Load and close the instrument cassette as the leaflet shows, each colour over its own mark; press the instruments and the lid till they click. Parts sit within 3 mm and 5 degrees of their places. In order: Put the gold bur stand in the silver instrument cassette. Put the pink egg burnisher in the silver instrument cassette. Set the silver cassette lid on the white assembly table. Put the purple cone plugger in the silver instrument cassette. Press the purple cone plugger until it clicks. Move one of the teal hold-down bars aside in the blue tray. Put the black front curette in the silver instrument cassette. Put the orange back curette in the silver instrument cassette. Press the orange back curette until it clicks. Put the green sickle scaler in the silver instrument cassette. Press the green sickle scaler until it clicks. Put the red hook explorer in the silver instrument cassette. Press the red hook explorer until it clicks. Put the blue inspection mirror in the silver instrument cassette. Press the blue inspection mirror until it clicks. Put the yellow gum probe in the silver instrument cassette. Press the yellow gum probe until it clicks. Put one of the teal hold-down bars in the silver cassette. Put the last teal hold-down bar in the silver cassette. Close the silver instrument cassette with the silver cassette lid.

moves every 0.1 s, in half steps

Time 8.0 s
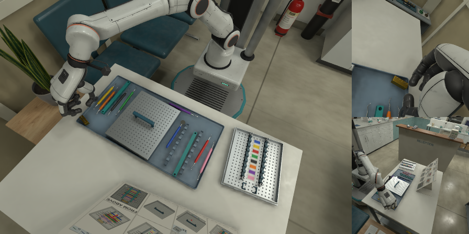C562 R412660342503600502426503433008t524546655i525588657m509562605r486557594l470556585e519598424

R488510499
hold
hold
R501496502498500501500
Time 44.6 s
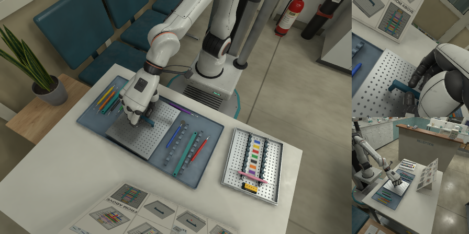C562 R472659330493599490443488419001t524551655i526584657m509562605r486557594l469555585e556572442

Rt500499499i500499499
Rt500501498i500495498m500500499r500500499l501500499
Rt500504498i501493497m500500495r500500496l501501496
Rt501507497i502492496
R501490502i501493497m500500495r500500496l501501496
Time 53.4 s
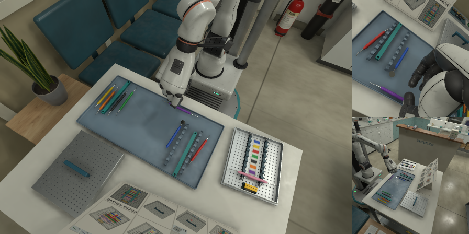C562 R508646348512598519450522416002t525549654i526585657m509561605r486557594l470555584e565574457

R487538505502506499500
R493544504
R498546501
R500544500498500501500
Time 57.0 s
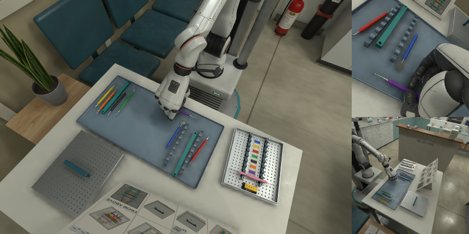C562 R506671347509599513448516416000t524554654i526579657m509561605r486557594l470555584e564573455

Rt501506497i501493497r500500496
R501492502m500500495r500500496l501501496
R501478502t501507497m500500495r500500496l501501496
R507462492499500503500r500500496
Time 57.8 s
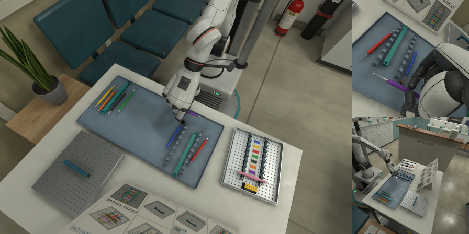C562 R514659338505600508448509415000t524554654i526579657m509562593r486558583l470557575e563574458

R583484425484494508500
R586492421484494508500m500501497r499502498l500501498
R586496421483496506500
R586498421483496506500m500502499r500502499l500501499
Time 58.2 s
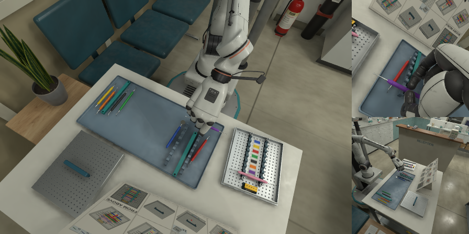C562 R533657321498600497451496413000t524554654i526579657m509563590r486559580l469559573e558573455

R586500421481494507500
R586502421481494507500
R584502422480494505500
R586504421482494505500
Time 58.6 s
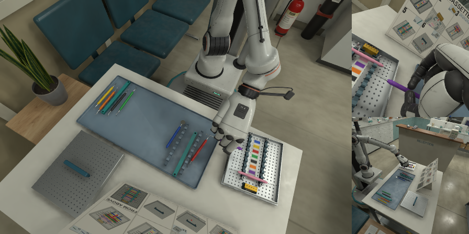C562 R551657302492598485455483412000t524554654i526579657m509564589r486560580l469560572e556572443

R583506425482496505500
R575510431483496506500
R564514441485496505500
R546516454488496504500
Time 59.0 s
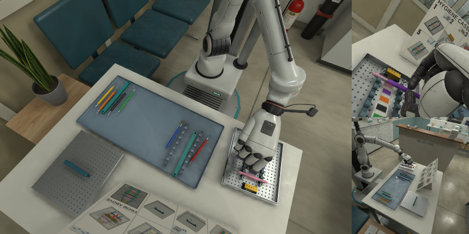C562 R568659286487596474459471413000t524554654i526579657m509564589r486560580l469560572e560573429

R531516469489498501500
R516512483
hold
R498498501
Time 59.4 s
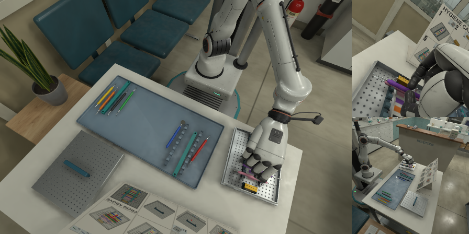C562 R572662281487595470460468414000t524554654i526579657m509564589r486560580l469560572e562574424

hold
R498498501500498500500
hold
hold
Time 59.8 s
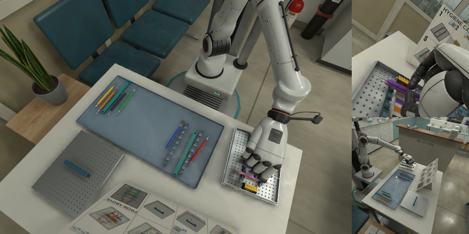C562 R572662281487595470460468414000t524554654i526579657m509564589r486560580l469560572e561574424

R497504504497498495500
R496512504496496491500i502493496r500501499
R496520504496496493500
R497524504497498495500
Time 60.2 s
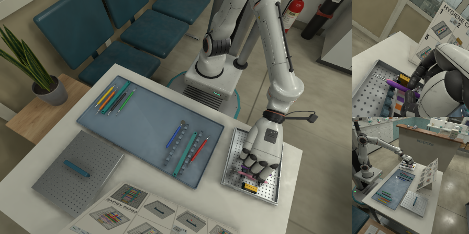C562 R572664282492594468461468414000t524554654i527579657m509564589r486561579l469560572e561574425

R499522503
R499516503
hold
R498500501
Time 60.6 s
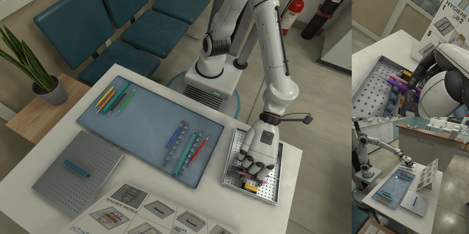C562 R572668282493594468461468414000t525554654i527579657m509564589r486561579l469560572e561574424

hold
hold
hold
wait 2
R499496503
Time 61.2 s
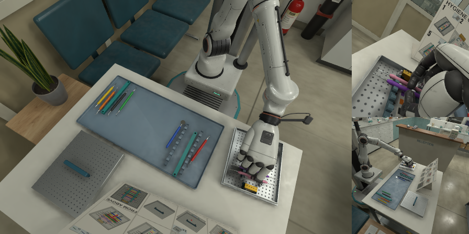C562 R572668282493594468461468414000t525554654i527579657m509564589r486561579l469560572e561574424

hold
hold
hold
Rt500504498i500496498
Rt499500500i500499500
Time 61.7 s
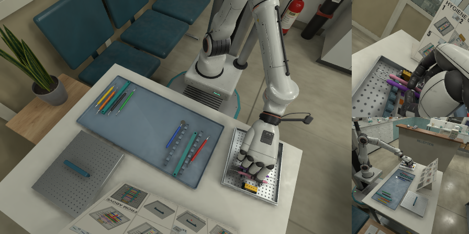C562 R572668282493594468461468414000t525554654i527579657m509564589r486561579l469560572e561574424

Rt500499500i500501500
Rt500498500i500502500
Rt500497500i500503500
Rt500497500i499505500m500499506r500498505l501498505
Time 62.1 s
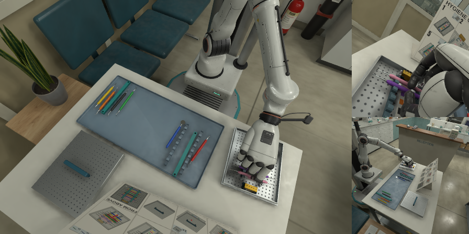C562 R572668282493594468461468414000t525552655i527581657m509564589r486561579l469560572e561574424

Rm500499508
Rm499500508r500496506l501497508
Rt500499500m499500508r500498507l500499505
Rm500500503r500499506l500500504
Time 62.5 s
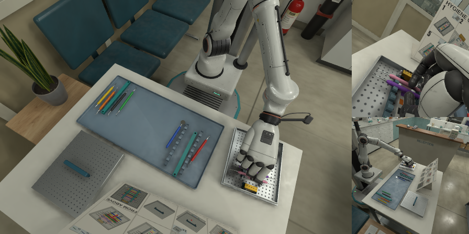C562 R572668282493594468461468414003t525550654i526585657m509563599r486557587l469556580e561574424

R498490501m500500503r500501505l501500502
R497478499501498502500m500500503r500500503l501500502
R496474491503496505500r500500503l500500502
R494482479504494509500m500500502l500500502
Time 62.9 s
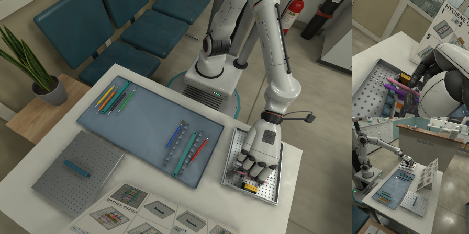C562 R572664281492594468463467413003t524549654i526585657m509563603r486557593l469556583e561574424

R494500479504494509500m500499502
R495516489l501499501
R497522499499498503500
R499524503
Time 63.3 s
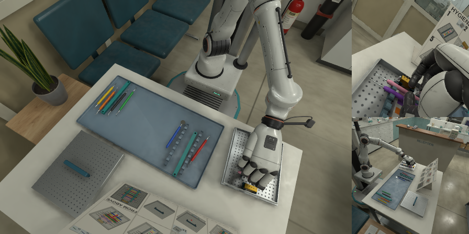C562 R571666278489595470467468411001t525550653i526585657m509562605r486557594l470556584e561574421

R499526503
Rt500497504
hold
Rt500494506
Rt500493507
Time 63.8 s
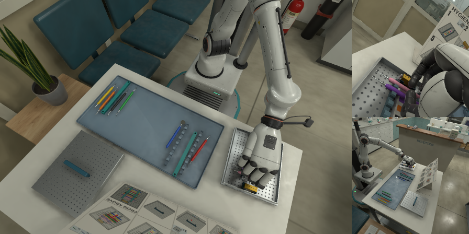C562 R571667279489595470467468411000t524553651i526585657m509562605r486557594l470555584e561574421

R497512499t500490508i499501500
R498504501t500488508
R497492504t501487507
R498478505t500487506
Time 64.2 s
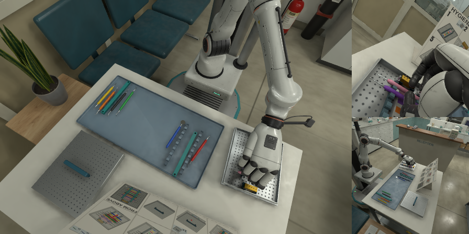C562 R571665278489595470467468411003t525549655i525586657m509562605r486557594l470555584e561574421

R487462513498506501500t500490504
R465448524494514501500t500500499
R440450541487522505500t500506496
R419464557479528513500t500507496
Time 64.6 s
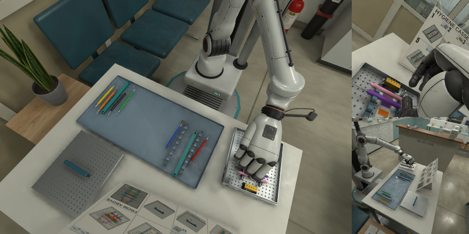C562 R564656283484593467459463416010t525542657i525586657m509562605r486557594l470555584e559573429

R405478568473534518500
R398488574468538521500
R399496571468538521500
R398500569472538521500
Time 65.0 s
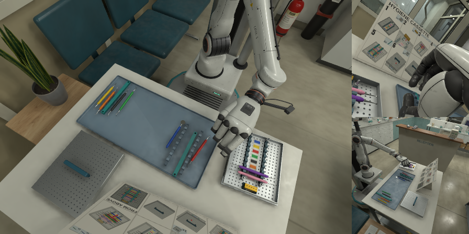C562 R541652298462580454447441440006t525547655i525586657m509562605r486557594l470555584e557572439

R396500568477540516500
R392500570481542512500
R391502568487540506500
R391502568494540501500
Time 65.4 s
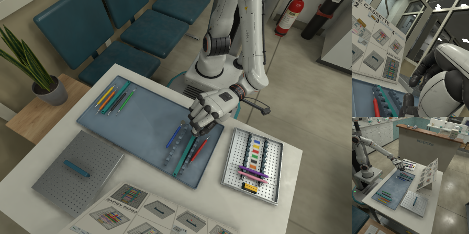C562 R518652312444570456439429465006t525547655i525586657m509562605r486557594l470555584e556572440

R391500568498542496500
R389500569499542494500
R390500567499540489500
R390500567498540483500
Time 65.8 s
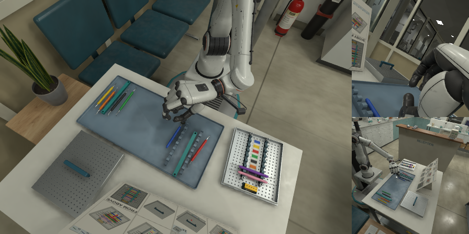C562 R494652327438573472427433486006t525547655i525586657m509562605r486557594l470555584e556572442

R388500567495540478500
R388500570492540471500
R388498570490540462500
R388498567487540457500
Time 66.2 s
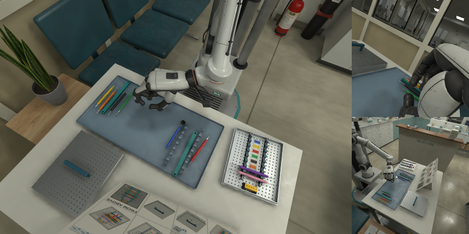C562 R471653343450585484413451512006t525547655i525586657m509562605r486557594l470555584e557572445

R388502567485540452500
R395508567483538453500
R401512561484534459500
R411520554486530467500
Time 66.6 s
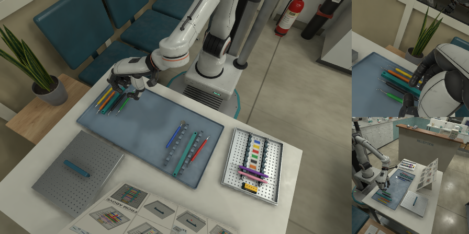C562 R449655356479596482410487541006t525547655i525586657m509562605r486557594l470555584e554572439

R432526543491524478500
R454526530495518489500
R473520518
R490510507501506502500
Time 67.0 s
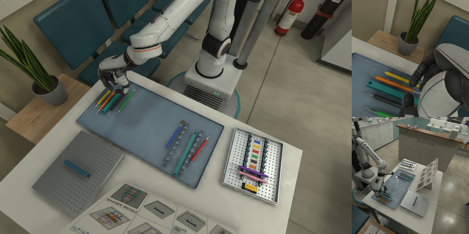C562 R439661363488597479415501552006t525547655i525586657m509562605r486557594l470555584e549573434

R499500503501502502500
hold
hold
R501508497
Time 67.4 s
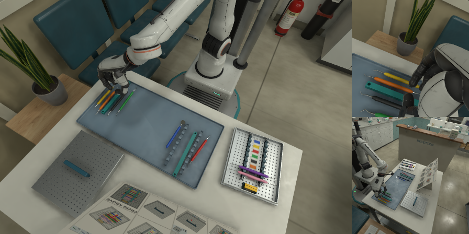C562 R439661363487597480415500553006t525547655i525586657m509562605r486557594l470555584e548573434

R503518496
R503528496
R502530499
R500528500
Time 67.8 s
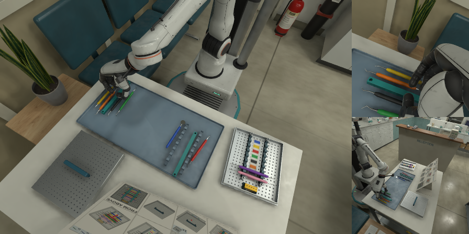C562 R439666362487597480415500553006t525547655i525586657m509562605r486557594l470555584e547573432

R500520500
R500512500
hold
hold
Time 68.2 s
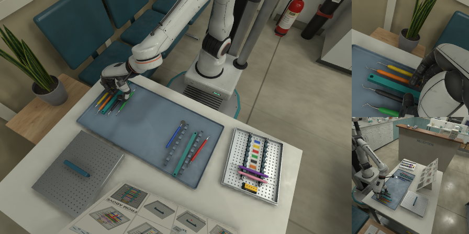C562 R439669362487597480415500553005t525547654i525586657m509562605r486557594l470555584e546573432

hold
hold
hold
R503500501t499500500
hold
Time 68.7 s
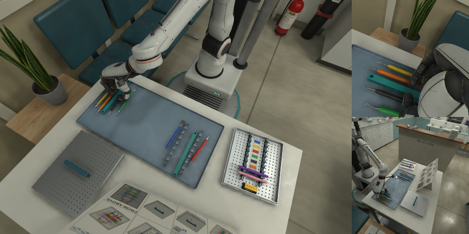C562 R439670362487597480415500553005t525547654i525586657m509562605r486557594l470555584e546573432

hold
Ri500500499m499500500
hold
Rt500504501i501495500
hold
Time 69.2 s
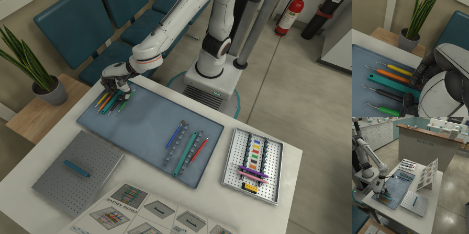C562 R439670362487597480415500553003t524548654i526585656m508561605r486557594l470555584e546573432

Rt500504500i501495500
Rt500503500i501494500
Rt500498500i501498500
Rt500500499i500497498m500501499r500500499
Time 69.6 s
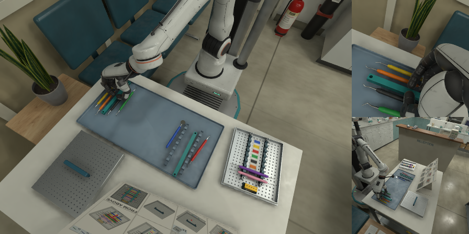C562 R439669362487597480415500553000t525551655i527580658m508561605r486557594l470555584e546573432

Rt500504498i500495496m500500496r500500496l500500497
Rt501507497i501494496m500500495l501500496
R501492502i501494496m501500495r500500496l501501496
R501478502t501508497i501493496m501500496r500500496l501501496
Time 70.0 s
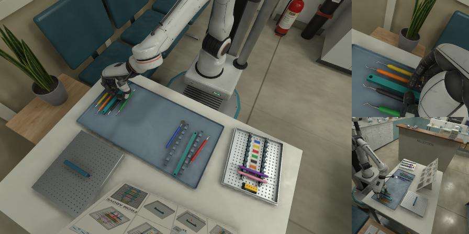C562 R439669362487597480415500553000t525551654i527580657m508562600r486557590l470556581e547573432

R507460496m501500496r500500496
R519446488m500500496r500501496l500501497
R540446473m500500496r499501496l500501497
R566456453m500500496r499501496l500501497
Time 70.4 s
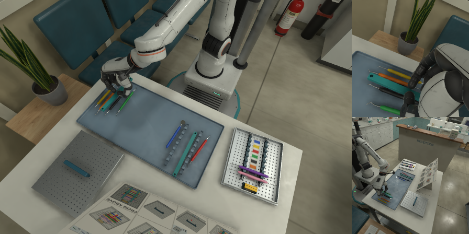C562 R444659359487597480415499553000t525551655i526580657m509562595r486558585l470557576e550572434

R587474441m500500496r499501496l500501497
R593490435
R587510441m500501497r500502498l500501498
R573526450
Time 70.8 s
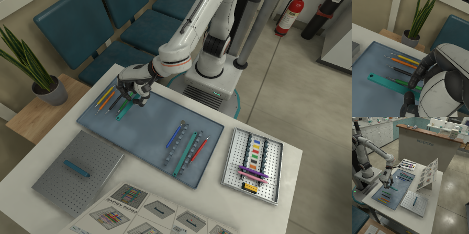C562 R462656346485597480416498554000t525551655i526580657m509562590r486559581l469559573e552572433

R554534464
R533528477i501493497m500501500r499502499
R521520487
R509508495499500498500
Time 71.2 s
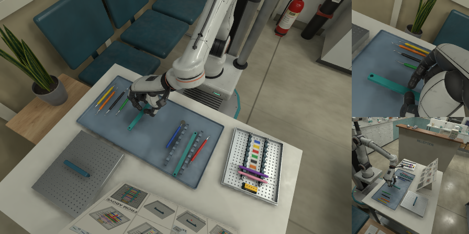C562 R471663340486597480416499554000t525551655i526580657m509564589r485561580l469559572e551573430

hold
hold
hold
R498512501497494499500
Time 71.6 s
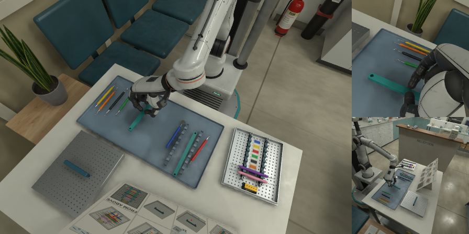C562 R471663340486597480416499554000t525551655i526580657m509564589r485561580l469559572e551573430

R496526500496490502500
R496532502496492502500
R498526501496496502500
R499514503498498501500
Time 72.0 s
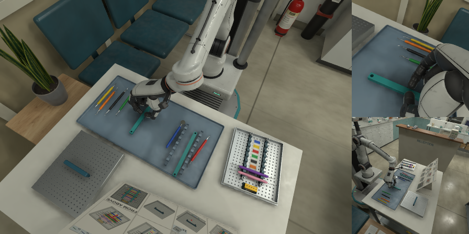C562 R470669340487596477413500549000t525551655i526580657m509564589r485561580l469559572e551573431

hold
R501500502
hold
Rt501506498i501494497
Rt500502499i500498499
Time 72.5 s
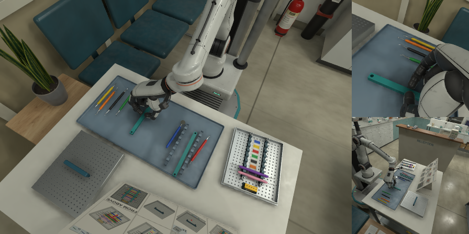C562 R470669340487596477412500548000t525551655i526580657m509564589r485561580l469559572e551573431

Rt500499500i500501500
Rt500498500
Rt500497500i500502500
Rt500498500i500504500m500499505r500498503l501498503
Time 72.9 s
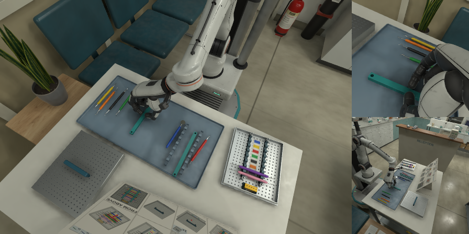C562 R470670340487596477413500548002t525549655i526582657m509564589r485561580l469559572e551573431

Rm500498510r501496505l501497504
Rt500501500i500501499m500498510r500498508l501498507
R498496501i499500499m500500508r500499506l501499505
R499482503m500500506
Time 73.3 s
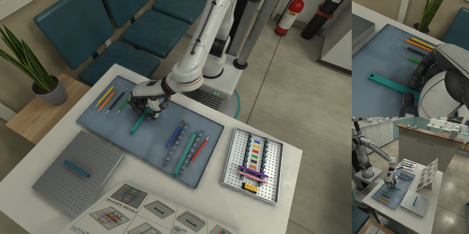C562 R470669340487596477412500548002t525549655i526584656m509561601r486558588l469556579e551573431

R497466504m500500503r500500503l500500502
R479448513504502496500m500500503r500500503l500500502
R456442524509502491500r500500503l500500502
R428452539514504484500r500500503l501500502
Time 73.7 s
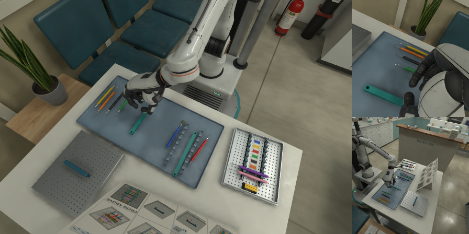C562 R466660343490597480413501549002t525550655i525585656m509561605r486557591l469556582e551573432

R406470549519504479500l501500502
R405492548520504481500l501500502
R421506542517504485500
R442512531512504489500
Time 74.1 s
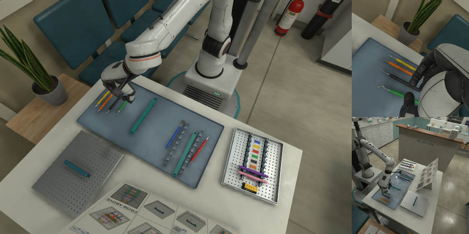C562 R447657353504600493415507552002t525550655i525585656m509561605r486558593l470556584e541575423

R462510522508502494500
R481504512
hold
hold
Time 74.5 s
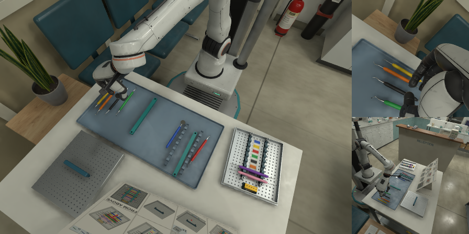C562 R442658356508600497416508553002t525550655i525585656m509561605r486558593l470556584e537576421

hold
hold
hold
R495506503503500505500
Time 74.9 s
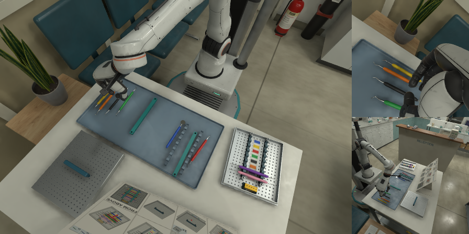C562 R442658356507600497416508553002t525550655i525585656m509561605r486558593l470556584e537576421

R491516505505500509500
R491528505505500509500
R494534505504500507500
R497536504
